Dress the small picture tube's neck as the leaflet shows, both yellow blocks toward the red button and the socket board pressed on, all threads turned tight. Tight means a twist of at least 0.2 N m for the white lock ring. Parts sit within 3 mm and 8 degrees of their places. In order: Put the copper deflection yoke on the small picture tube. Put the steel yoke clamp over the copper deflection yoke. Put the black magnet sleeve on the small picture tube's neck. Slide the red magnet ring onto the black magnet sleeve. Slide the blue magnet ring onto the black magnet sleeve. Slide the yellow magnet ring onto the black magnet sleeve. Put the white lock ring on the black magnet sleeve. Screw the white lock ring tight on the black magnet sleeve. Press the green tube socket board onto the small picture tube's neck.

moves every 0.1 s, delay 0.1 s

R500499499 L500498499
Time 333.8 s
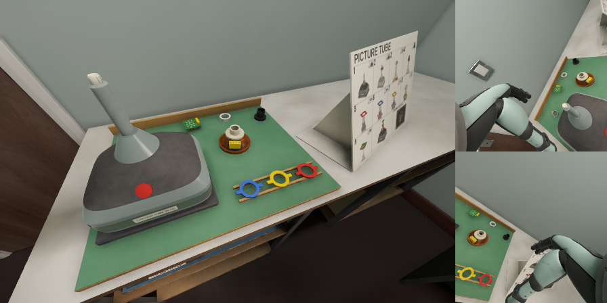C546 R549494300500600500503500600081t513490603i518589604m503590605e602491244 L445489294500600500497500400080t513510603i518411604m503410605e393494247 E502521

E497491
E491470
L500499498 E485451
E484447
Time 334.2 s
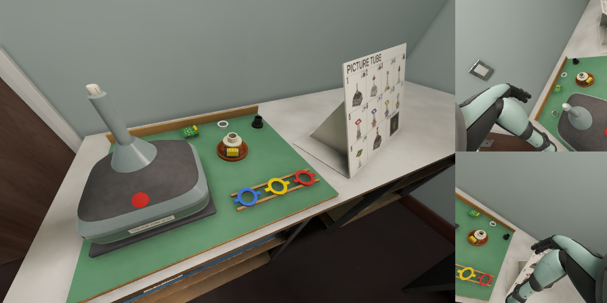C542 R547496301500600500501500600081t513490603i518589604m503590605e601492246 L443491292500600500499500400080t513510603i518411604m503410605e393496245 E501517

E489463
hold
hold
hold
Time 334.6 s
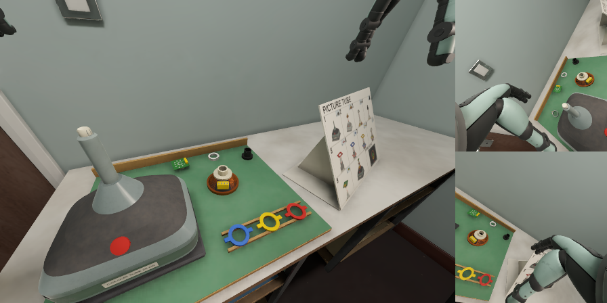C533 R544499301500600500496500600081t513490603i518589604m503590605e600496248 L441494288500600500504500400080t513510603i518411604m503410605e392499238 E498508

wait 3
L500499499
R500499499
R500500499e502497501 L501500499e498498501
Re505493499 Le495494499
R501499498e506489498 L500498498e494491497
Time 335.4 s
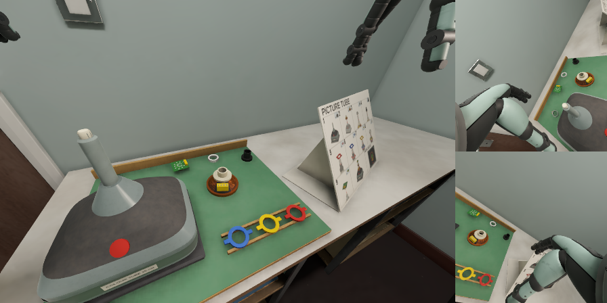C533 R544501302500600500496500600081t513490603i518589604m503590605e601497249 L441496288500600500504500400080t513510603i518411604m503410605e391500239 E498507

Re506489497 Le493491496
Re505487497 Le493489495
Re505486496 Le493488494
R500500500e504485496 Le494487493
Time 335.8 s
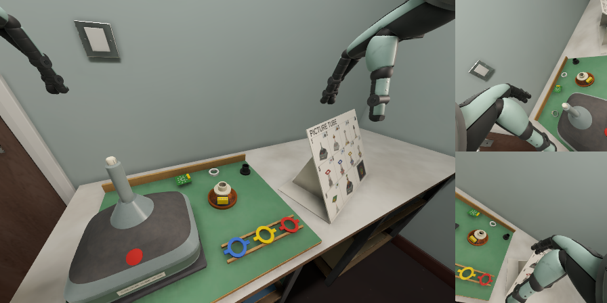C529 R544513309500600500496500600081t513490603i518589604m503590605e603503254 L440508296500600500504500400080t513510603i518411604m503410605e388508243 E498507

R500499499e504486496 Le495488494
Re503487496 L500498499e496488494
R500498499e502488497 L500498499e497489495
Re502491498 L500498499e498492497
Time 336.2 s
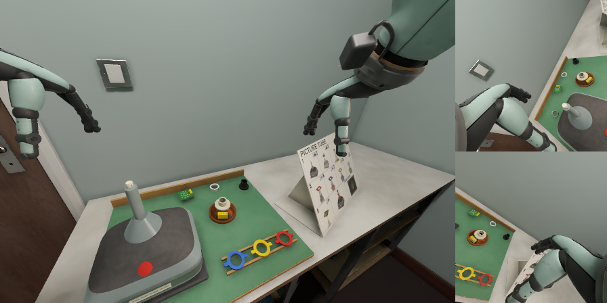C525 R543526317500600500496500600081t513490603i518589604m503590605e605509259 L440521303500600500504500400080t513510603i518411604m503410605e385514247 E498507

R500498499 Le499494498
hold
hold
hold
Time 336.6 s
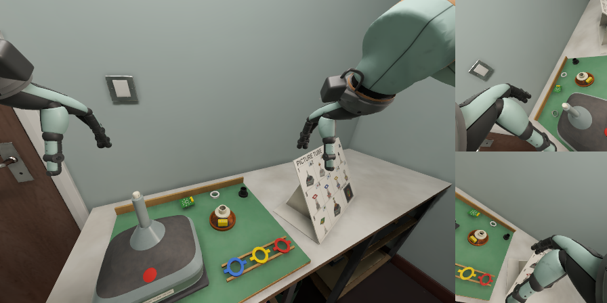C524 R543531320500600500496500600081t513490603i518589604m503590605e606512262 L440527307500600500504500400080t513510603i518411604m503410605e384517248 E498507

L501497498
hold
hold
B506502500
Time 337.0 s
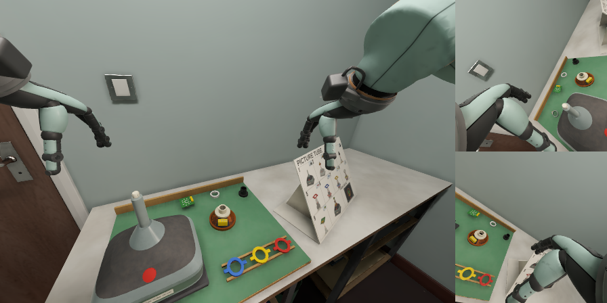C524 R543531320500600500496500600081t513490603i518589604m503590605e606512261 L440526306500600500504500400080t513510603i518411604m503410605e384517248 E498507

B517507500
B527511500
B529511499
B520507500
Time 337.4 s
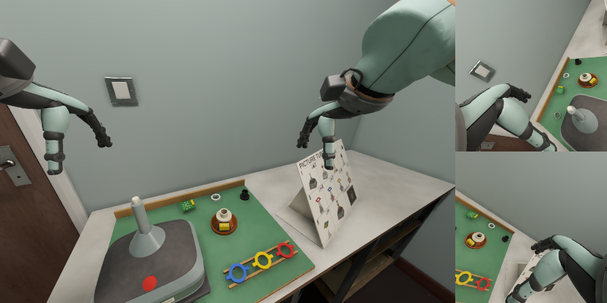C524 R543531321500600500496500600081t513490603i518589604m503590605e604512264 L440526307500600500504500400080t513510603i518411604m503410605e383518251 E498507

hold
hold
hold
hold
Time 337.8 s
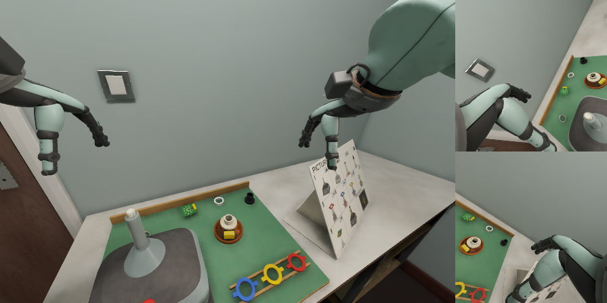C524 R543530319500600500496500600081t513490603i518589604m503590605e607511259 L440526305500600500504500400080t513510603i518411604m503410605e385516246 E498507

hold
hold
hold
hold
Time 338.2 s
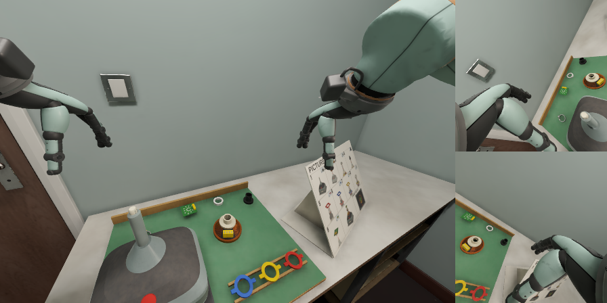C524 R543531320500600499496501600081t513490603i518589604m503590605e606512261 L440527307500600499504499400080t513510603i518411604m503410605e385517248 E498507

hold
hold
hold
hold
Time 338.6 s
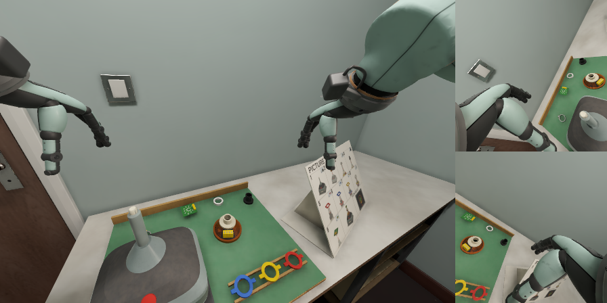C524 R543531320500600500496500600081t513490603i518589604m503590605e606512262 L440526306500600500504500400080t513510603i518411604m503410605e384517249 E498507

Ri501500500m501500500
Ri502500500m502500500
hold
hold
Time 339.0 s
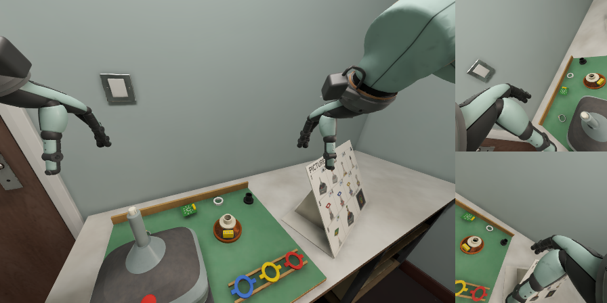C524 R543531320500600500496500600081t513490603i519589604m504590605e606512261 L440526306500600500504500400080t513510603i518411604m503410605e384517248 E498507

hold
hold
hold
R495506502500499501500t500504501i500492501m500495500 L495503498500500499500
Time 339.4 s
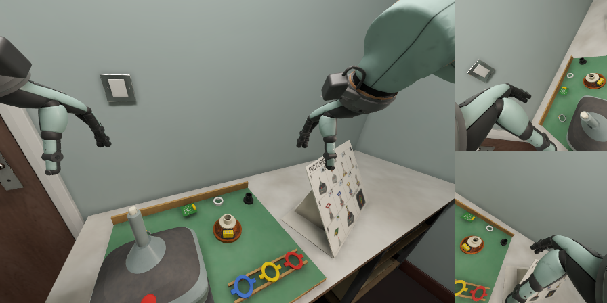C524 R543531320500600500496500600081t513490603i520589604m505590605e606512261 L440526306500600500504500400080t513510603i518411604m503410605e384517248 E498507

R489515506500498503500t500510501i500487501m500489500 L488508497500500497500
R482525511500497504500t500511501i500486501m500488500 L479514497500500495500
R476533514500496505500t500513500i500489500m500488500 L473519497500500494500
R473537516500495506500t500511500i500490500m500488500 L470521497501500494500
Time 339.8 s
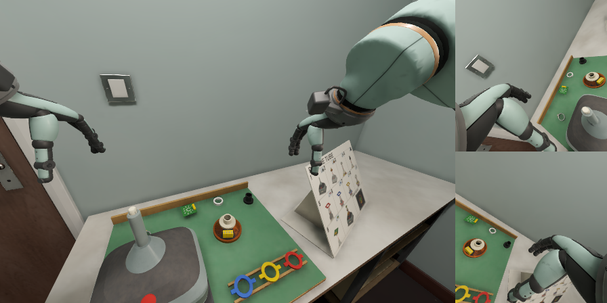C524 R538538323496600500493500600069t513498605i520577606m505581605e604515265 L435530306504600500504500400080t513510603i518411604m503410605e380521244 E498507

R472537517499495507500t500510500i500496500m500493500 L471521497501500494500
R473538517499495507500t500506500i500496500m500495500 L475518496500500494500
R473539517500495507500t500504500 L480514497500500495500
R474538517500495507500t501518498i500490499m500491499 L486509498500500497500
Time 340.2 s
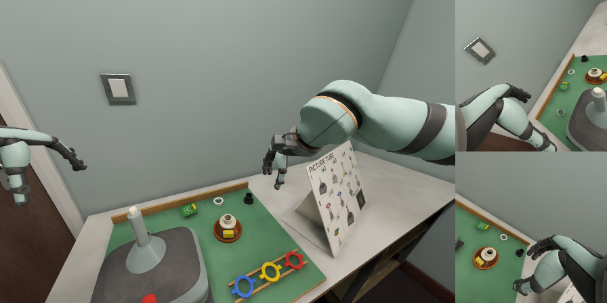C524 R526555331487599497486501599048t513509605i520569606m505570605e601523274 L423540305514599501504500400080t513510603i518411604m503410605e373528230 E498507

R474539517499496507500t500504500i500498500m500498500 L491505498500500498500
R474539518499496507500t500498500i500501500 L496502499
R473539517499495507500
R474539516499495507500
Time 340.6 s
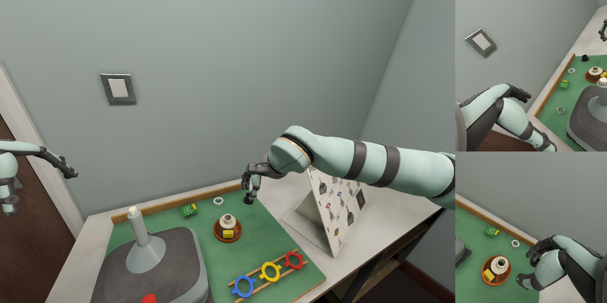C524 R513573339478597494479501598037t513517604i520565605m505566605e595534283 L418544305517598501504500400080t513510603i518411604m503410605e371529224 E498507

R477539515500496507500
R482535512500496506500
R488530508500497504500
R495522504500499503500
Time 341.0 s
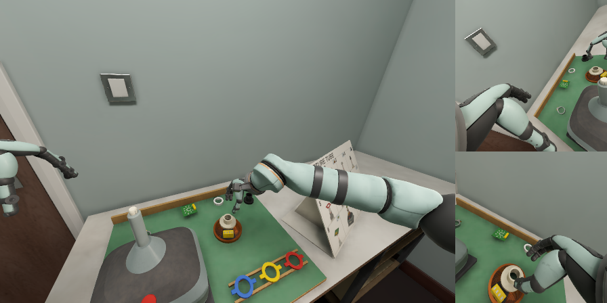C524 R502590345469595490472501596044t513511604i520567605m505568605e588547289 L418544305517598501504500400080t513510603i518411604m503410605e371529224 E498507

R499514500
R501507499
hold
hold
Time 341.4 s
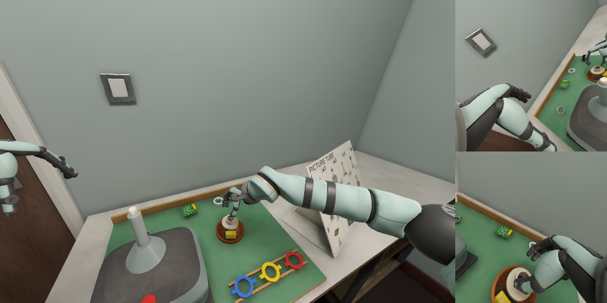C524 R501598347467594490471500596044t513511604i520567605m505568605e586552290 L418543305517598501504500400080t513510603i518411604m503410605e371529224 E498507

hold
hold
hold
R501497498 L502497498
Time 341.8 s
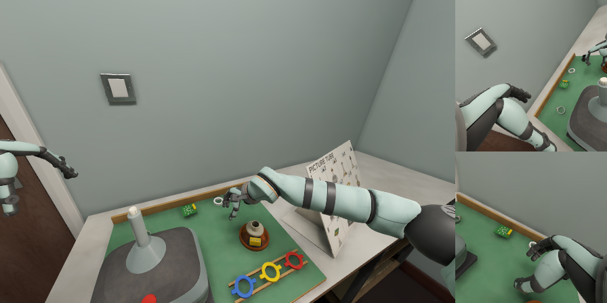C524 R501598347467594490471500596044t513511604i520567605m505568605e587553290 L418544305517598501504500400080t513510603i518411604m503410605e371529224 E498507

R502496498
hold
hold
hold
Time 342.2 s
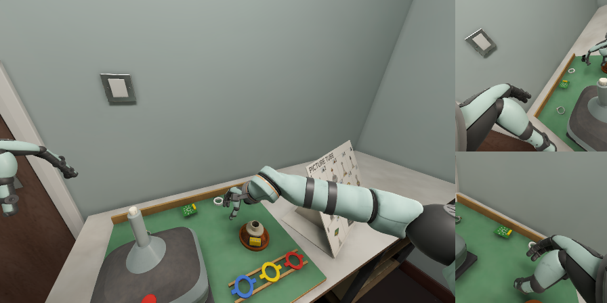C524 R501597346467594490471500596044t513511604i520567605m505568605e587552290 L418543304517598501504500400080t513510603i518411604m503410605e371529224 E498507

R507498497500502500500
R515497494500504500500
R525495492500507500500 L502498498
R532493490500510500500
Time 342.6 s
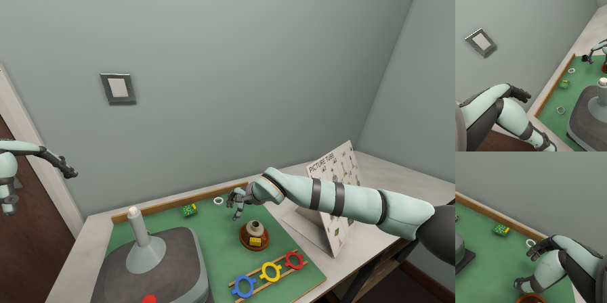C524 R505597345467594491475500597044t513511604i520567605m505568605e590552289 L418543304517598501504500400080t513510603i518411604m503410605e371529224 E498507

R535491489500511500500
R535492489500511499500
R528497491500509499500
R519503494500506500500
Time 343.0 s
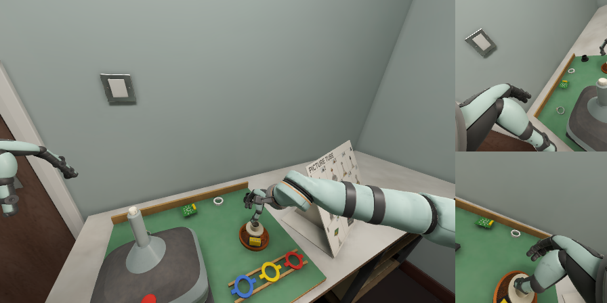C524 R520594341466594498492499600044t513511604i520567605m505568605e601548282 L418543304517598501504500400080t513510603i518411604m503410605e371529225 E498507

R510507497
R503508498
R501504499
R500501499
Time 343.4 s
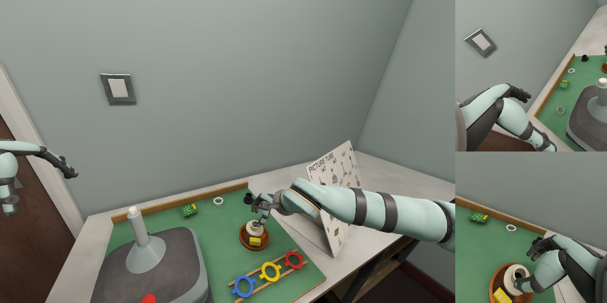C524 R524597340466594499495500600044t513511604i520567605m505568605e605549280 L418543304517598501504500400080t513510603i518411604m503410605e371529225 E498507

R500499499
hold
R500499499
R500505499500501500500
R500511499t500503500i500497500m500497500
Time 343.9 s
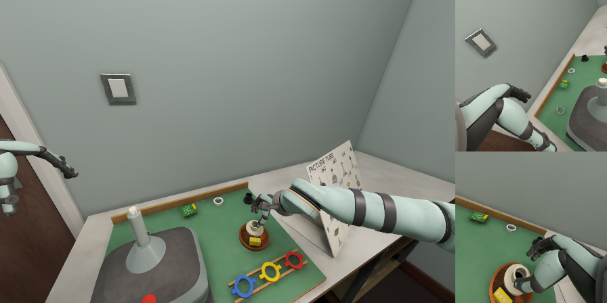C524 R524598340466594499495500600044t513511604i520567605m505568605e604549280 L418543304517598501504500400080t513510603i518411604m503410605e371529225 E498507

R500513499t500505500i500495500m500495500
R500513500m500495500
R501511499t500505500i500495500m500495500
R501507499t500504500i500495500m500495500
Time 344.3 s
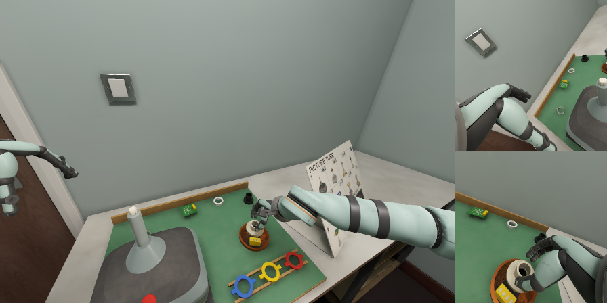C524 R523604340466594499496500600036t513515605i520563605m505564605e604552280 L418543304517598501504500400080t513510603i518411604m503410605e371529225 E498507

R500503499t500504500i500495500m500495500
Rt500504500i500495500m500495500
Rt500504500i500494500m500495500
Rt500501500i500499500m500499500
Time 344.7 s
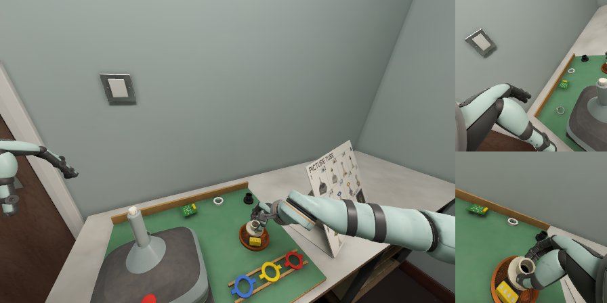C524 R523606341466594499496500600027t513518605i520558606m505558606e604554281 L418543304517598501504500400080t513510603i518411604m503410605e371529225 E498507

Rt500508498i500496498m500497498
Rt501516496i499493498m500494497
Rt502521494i499490497m500491496
hold
Rt502520494i498489497m500490497
Ri498489497
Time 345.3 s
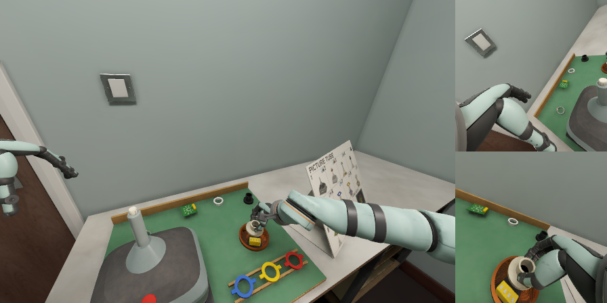C524 R523606340466594499496500600024t513521604i520557605m505557605e604554280 L418543304517598501504500400080t513510603i518411604m503410605e371529224 E498507

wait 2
R501489499
R501477499
R499463498500498500500
R498452497500495500500
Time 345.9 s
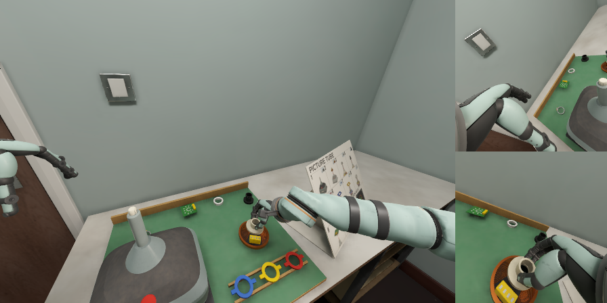C524 R523602340466594499496500600024t513520604i520557605m506556605e604551280 L418543304517599501504500400080t513510603i518411604m503410605e371529224 E498507

R496448497500494500500
R494447496500494500500
R491447494500493500500
R487447493500493500500
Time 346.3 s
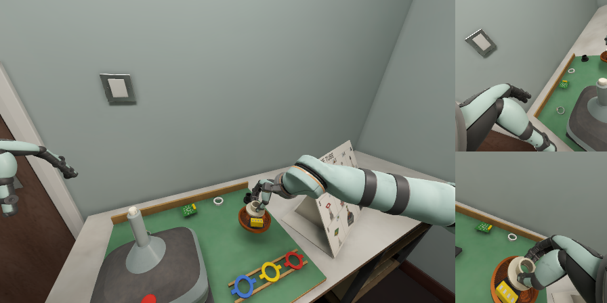C524 R521581339467594496488500599024t513520604i520557605m506556605e604541279 L418543304517599501504500400080t513510603i518411604m503410605e371529224 E498507

R483450490500493500500
R480452488500494501500
R477455487500494501500
R473457485500493500500
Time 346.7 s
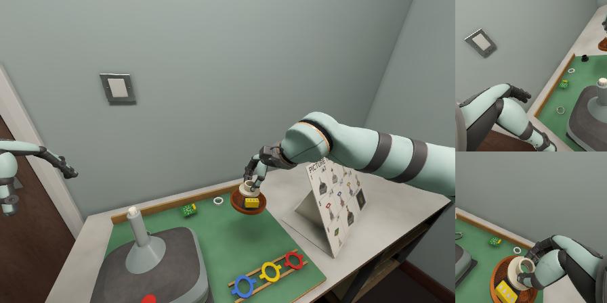C524 R514560335467594492478500597024t513520604i520557605m506556605e599532280 L418543304517599501504500400080t513510603i518411604m503410605e371529224 E498507

R469460483500493500500
R467463481500494500500
R464468480500494500500
R462471479500493501500
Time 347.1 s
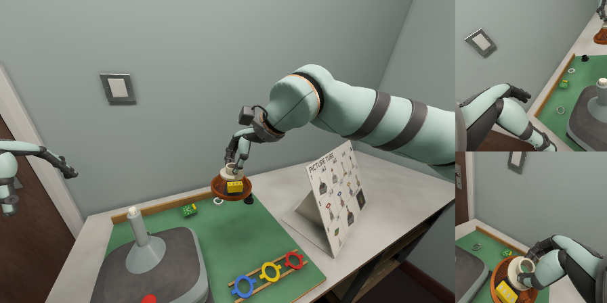C524 R501543328468594489468500595024t513520604i520557605m506556605e588523282 L418543304517599501504500400080t513510603i518411604m503410605e371529224 E498507

R460475477500493501500
R459479477500494501500
R458484476500494500500
R457488476501493500500t503520494
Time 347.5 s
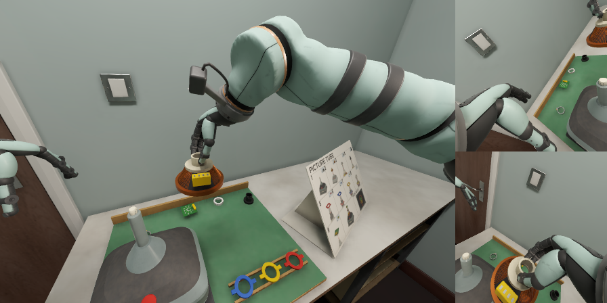C524 R482532319469594485458501591024t513520604i520557605m506556605e574516284 L418543304517599501504500400080t513510603i518411604m503410605e371529224 E498507

R457492476501493501500
R459497476500494501500
R466503480500495501500
R474507484500496501500
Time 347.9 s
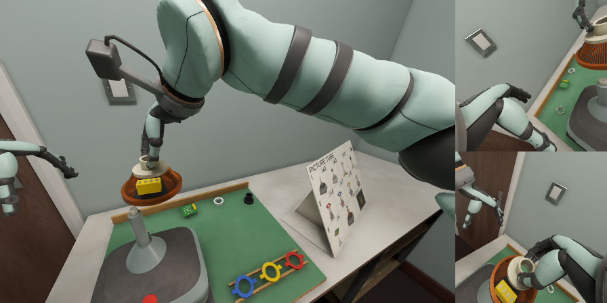C524 R463530308471594482449501586024t513520604i520557605m506556605e558513284 L418543304517598501504500400080t513510603i518411604m503410605e372529225 E498507

R486509491500497501500
R497509496
R501505498
hold
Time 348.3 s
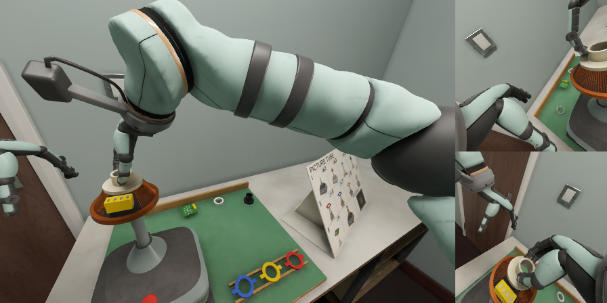C524 R455535304472594481445500584024t513520604i520557605m506556605e553514285 L419543304517598501504500400080t513510603i518411604m503410605e372529225 E498507

hold
hold
R502503498502498498500
R503509497503497496500
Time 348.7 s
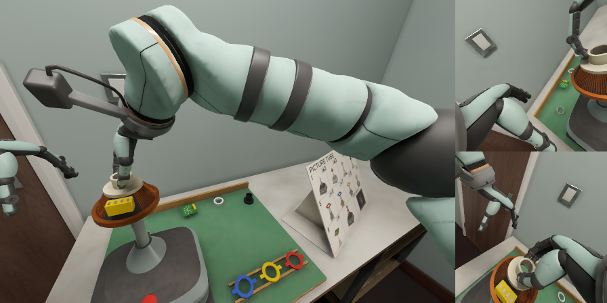C524 R455535304471594481445500584024t514520604i520557605m506556605e552515285 L419543304517598501504500400080t513510603i518411604m503410605e372529225 E498507

R503518498502498497500
R502526498
R501524499
R501516499
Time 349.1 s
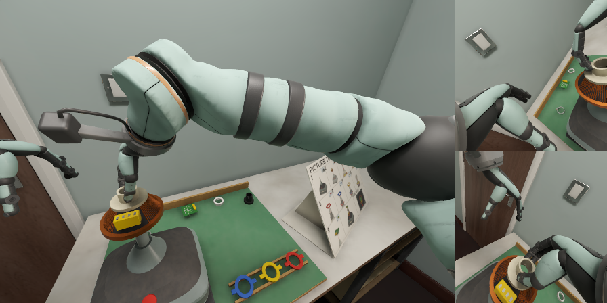C524 R456544304476596483443500582024t514520604i520557605m506556605e553518287 L419543304517598501504500400080t513510603i518411604m503410605e372529225 E498507

R501510498
R502507498
R502508499
R502512499
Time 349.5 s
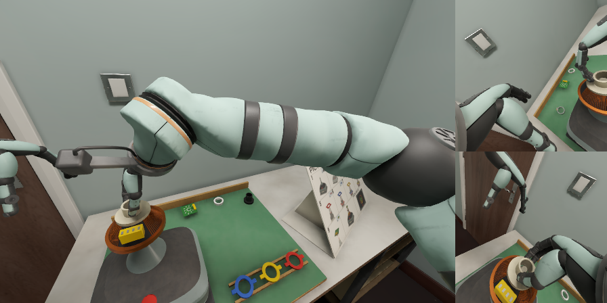C524 R455551304476596483443500582024t514520604i520557605m506556605e554521288 L419543304517598501504500400080t513510603i518411604m503410605e372529225 E498507

R501520499
R501526499
R501529498
R502528498
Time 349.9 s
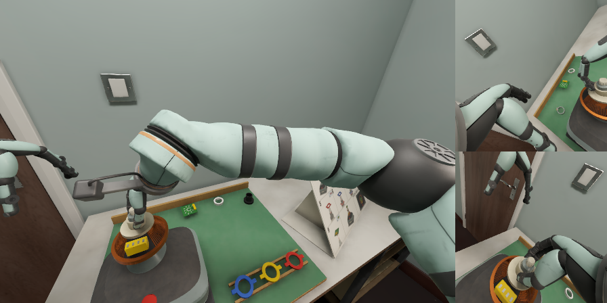C524 R455560304476596483443500582024t514520604i520557605m506556605e554525290 L419543304517598501504500400080t513510603i518411604m503410605e372529225 E498507

R502520499
R501512499
R501504499
R502499498
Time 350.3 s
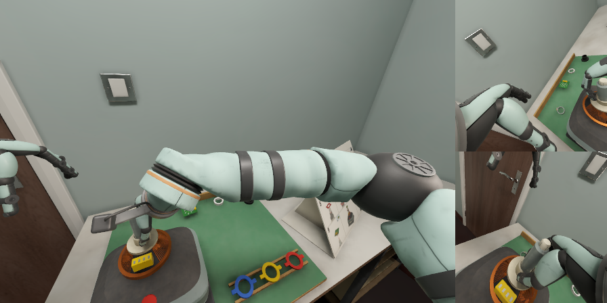C524 R455571304476596483443500582024t514520604i520557605m506556605e555531292 L419543304517598501504500400080t513510603i518411604m503410605e371529224 E498507

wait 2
R501499499t501516496i499492498m499493497
Rt500505499i500497499m500498499
Rt500499500i500501500m500501500
Rt500499500i500502500m501501500
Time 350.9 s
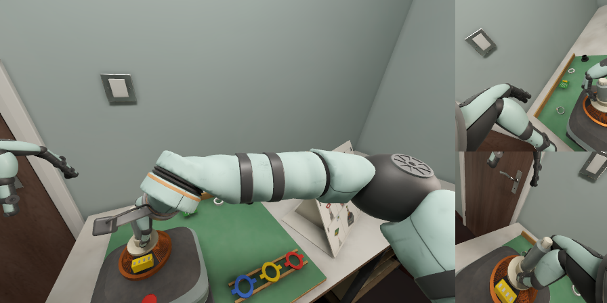C524 R456571304476596483443500582025t514520605i520557605m505557605e555531292 L419543304517598501504500400080t513510603i518411604m503410605e371529225 E498507

Rt500498500m500502500
Rt500498500i500502500m500503500
Rt500496500i500504500m500504500
Ri500503500
Rt500499500
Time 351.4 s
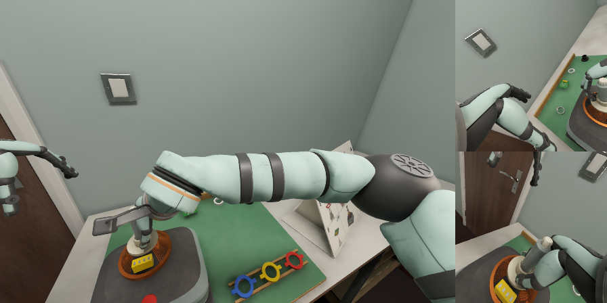C524 R456571304476596483443500582031t514517605i520560605m506560605e555531292 L419543304517598501504500400080t513510603i518411604m503410605e371529225 E498507

Rt499501500m500501500
R501497499t499499500i500503500m500503500
R501489499t499496500i500506500m500506500
R501478499
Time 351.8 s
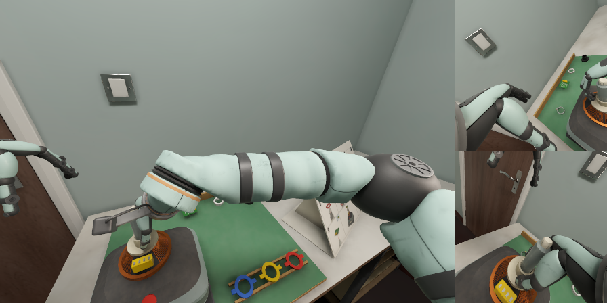C524 R455571304476596483443500582036t513515605i520563605m506563605e555531292 L419543304517598501504500400080t513510603i518411604m503410605e371529225 E498507

R501466499
R503458499500501500500
R512456499500503499500
R523461500501506499500
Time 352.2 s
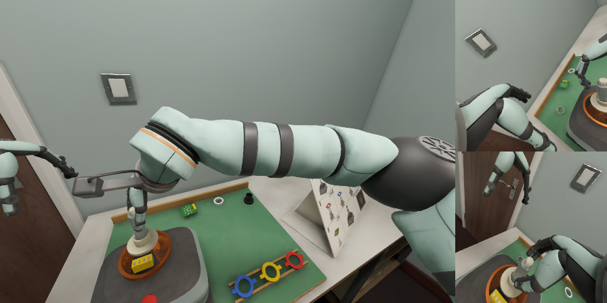C524 R456556304476596483444500583044t513512605i520568605m506568605e555524290 L419543304517598501504500400080t513510603i518411604m503410605e372529225 E498507

R536471500501508499500
R546481501501510499500e536492493
R550487502501510498500
R551491502500510498500
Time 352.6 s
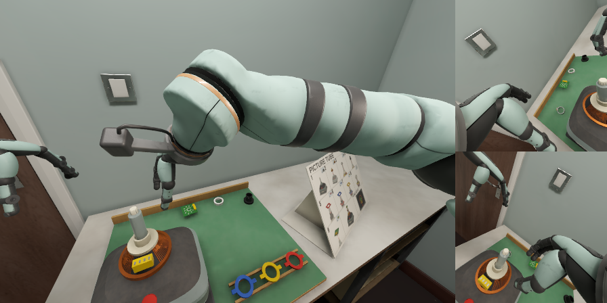C524 R473545305475596488455499589044t513511605i520568605m506568605e566516286 L419543304517598501504500400080t513510603i518411604m503410605e371529225 E498507

R550493501500510498500
R550494501500510498500
R551495501500510498500
R552497501500510498500
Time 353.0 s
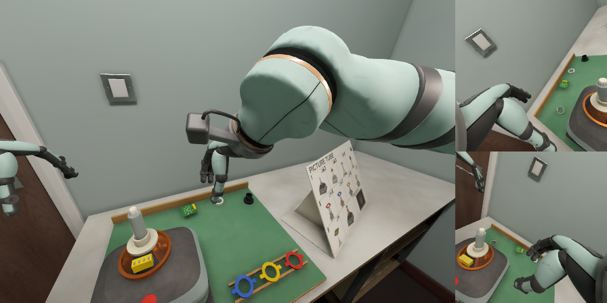C524 R495542306475597492469500595044t513511605i520568605m506568605e584514279 L418543304517598501504500400080t513510603i518411604m503410605e371529225 E498507

R552498502500510497500
R552498502500510497500
R551499502500510498500
R551500501500510498500
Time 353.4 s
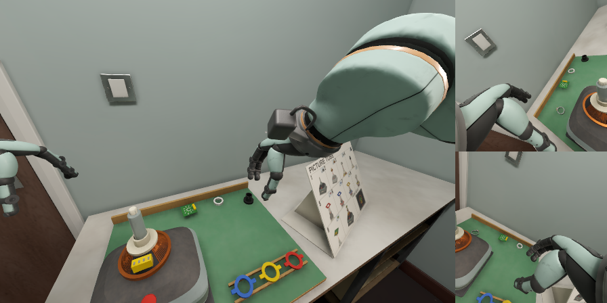C524 R517541307477597497484500599044t513511605i520568605m506568605e600515270 L418543304517598501504500400080t513510603i518411604m503410605e371529225 E498507

R551500501500510498500
R551500502500510498500
R551500502500510497500
R551500502499510497500
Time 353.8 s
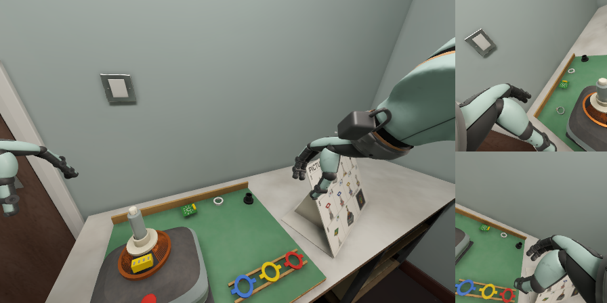C524 R539542309479598500499500600044t513511605i520568605m506568605e614519258 L418543304517598501504500400080t513510603i518411604m503410605e371529225 E498507

R550501502499510498500
R549502502500510498500
R544501501500509498500
R538500500500507498500
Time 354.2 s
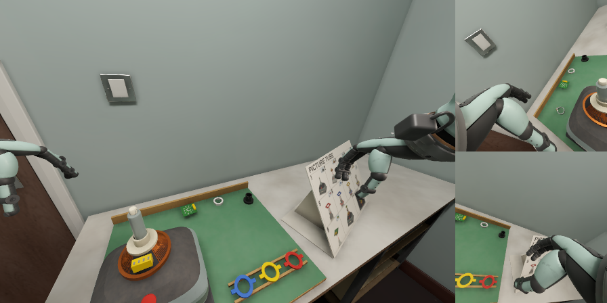C524 R561543310481598502514500599044t513511605i520568605m506568605e623524245 L418543305517598501504500400080t513510603i518411604m503410605e371529225 E498507

R529500501500506498500
R520500501500504499500
R510499500500502499500
R503499499
